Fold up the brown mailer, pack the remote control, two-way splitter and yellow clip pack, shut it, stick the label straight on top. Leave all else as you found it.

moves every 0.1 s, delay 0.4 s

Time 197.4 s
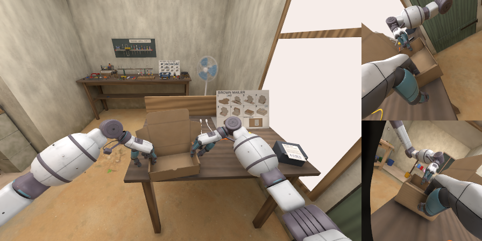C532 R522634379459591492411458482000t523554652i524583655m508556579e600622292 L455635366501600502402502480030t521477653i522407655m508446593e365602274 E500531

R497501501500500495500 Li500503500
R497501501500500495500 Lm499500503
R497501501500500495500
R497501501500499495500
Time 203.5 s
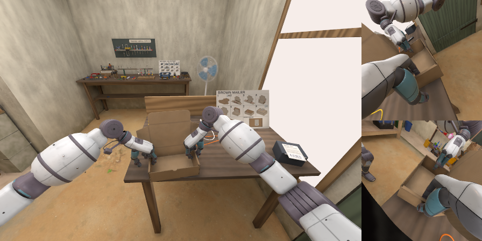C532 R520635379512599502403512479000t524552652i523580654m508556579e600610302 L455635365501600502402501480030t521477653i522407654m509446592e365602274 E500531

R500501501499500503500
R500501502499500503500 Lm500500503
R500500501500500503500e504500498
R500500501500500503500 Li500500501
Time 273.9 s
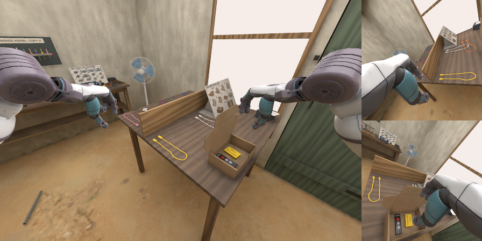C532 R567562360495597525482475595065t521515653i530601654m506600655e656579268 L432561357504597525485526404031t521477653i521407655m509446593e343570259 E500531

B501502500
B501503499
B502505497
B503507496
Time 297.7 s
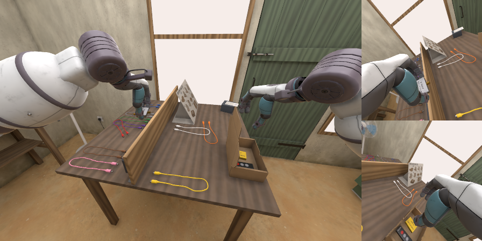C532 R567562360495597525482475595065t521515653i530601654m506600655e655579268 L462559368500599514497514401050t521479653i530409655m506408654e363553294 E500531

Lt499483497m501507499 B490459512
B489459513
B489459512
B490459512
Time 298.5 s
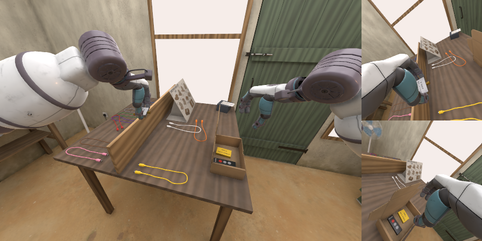C532 R567562360495597525482475595065t521515653i530601654m506600655e655579268 L462559368500599514497514401050t520478653i530409655m506408654e363553294 E500531

B490462512
B491462511
B491463511
B491463511
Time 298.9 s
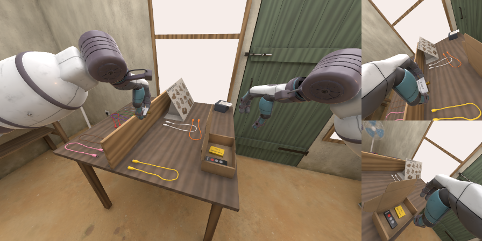C532 R567562360495597525482475595065t521515653i530601654m506600655e655579268 L462559368500599514497514401050t521479653i530409655m506408654e362553294 E500531

B491464511
B491465511
B491466510
B491467510
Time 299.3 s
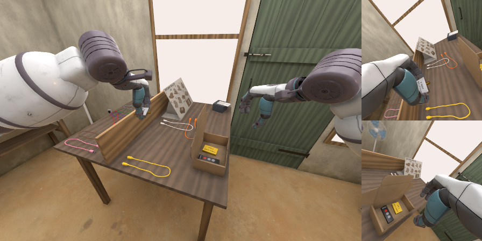C532 R567562360495597525482475595065t521515653i530601654m506600655e653579268 L462559368500599514497514401050t521479653i530409655m506408654e361553295 E500531

B492468510
B492469509
B492470509
B493471509
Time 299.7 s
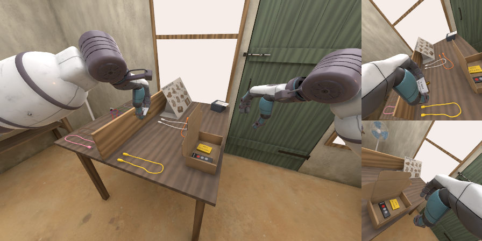C532 R567562360495597525482475595065t521515653i530601654m506600655e655579268 L462559368500599514497514401050t521479653i530409655m506408654e362553294 E500531

Lt502482497 B493472508
B493473508
B493474508
B494475507
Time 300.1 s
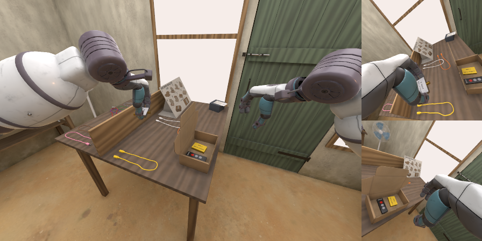C532 R567562360495597525482475595065t521515653i530601654m506600655e654579268 L462559368500599514497514401050t521479653i530409655m506408654e361553295 E500531

B494477507
B494479507
B495480506
B495481505
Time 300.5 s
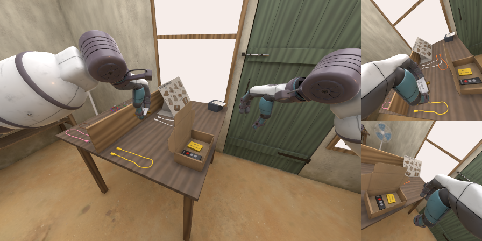C532 R567562360495597525482475595065t521515653i530601654m506600655e655579268 L462559368500599514497514401050t521479653i530409655m506408654e362553294 E500531

B496482505
B496484505
B496485505
B496487504
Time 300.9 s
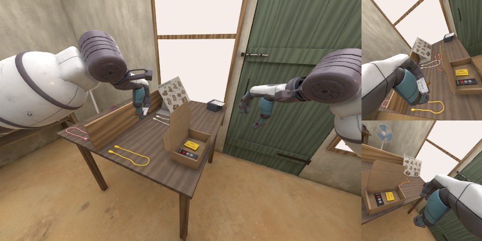C532 R567562360495597525482475595065t521515653i530601654m506600655e655579268 L462559368500599514497514401050t521479653i530409655m506408654e363553294 E500531

B497489503
B498490503
B498491503
B498493502
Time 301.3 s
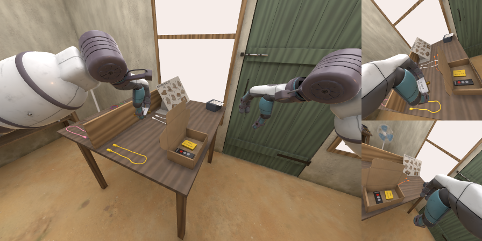C532 R567562360495597525482475595065t521515653i530601654m506600655e655579268 L462559368500599514497514401050t521479653i530409655m506408654e362553294 E500531

B498495501
B499496501
hold
B500499501
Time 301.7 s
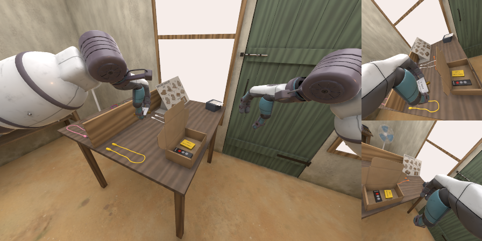C532 R567562360495597525482475595065t521515653i530601654m506600655e655579268 L462559368500599514497514401050t521479653i530409655m506408654e362553294 E500531

B500498502
B500495503
B501491505
B501488508
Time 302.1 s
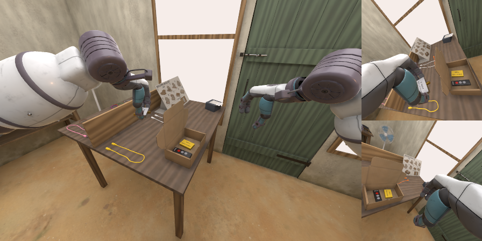C532 R567562360495597525482475595065t521515653i530601654m506600655e655579268 L462559368500599514497514401050t521479653i530409655m506408654e363553294 E500531

B501485511
Lt503482497 B502482512
B502479514
B502476516
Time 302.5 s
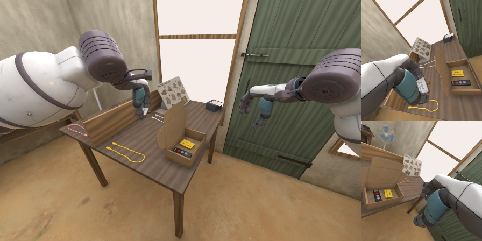C532 R567562360495597525482475595065t521515653i530601654m506600655e655579267 L462559368500599514497514401050t521479653i530409655m506408654e362553294 E500531

B502473518
B503471520
B503469521
Lt500482497 B503467523
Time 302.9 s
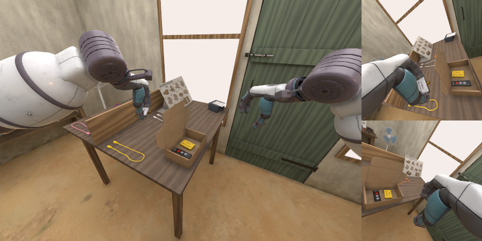C532 R567562360495597525482475595065t521515653i530601654m506600655e654579267 L462559368500599514497514401050t523479653i530409655m506409654e362553295 E500531

B504466524
B504464525
B504463525
B504462526
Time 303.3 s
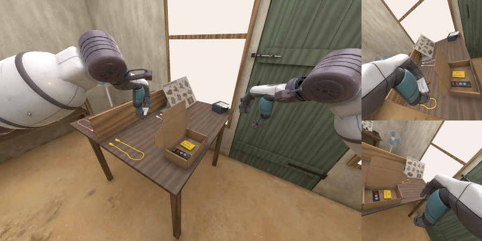C532 R567562360495597525482475595065t521515653i530601654m506600655e655579268 L462559368500599514497514401050t523479653i530409655m507409654e363553294 E500531

B504461526
B504461527
B504461527
B504461527
